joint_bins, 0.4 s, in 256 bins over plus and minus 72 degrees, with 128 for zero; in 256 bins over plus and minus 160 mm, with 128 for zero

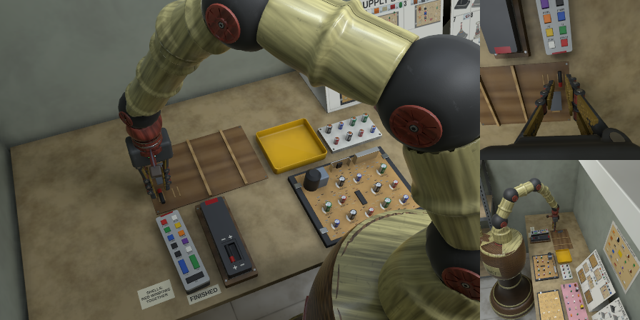R joints 24 36 40 72 0 31 33, 592 -249 60, 0 0 -100, 84 54 0, 24. Torso joints 265. Base. Camera 290 287 957, 11 -59 -80, -98 -21 2

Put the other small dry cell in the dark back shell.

128 131 128 126 128 127 128 46 128 128 128 128
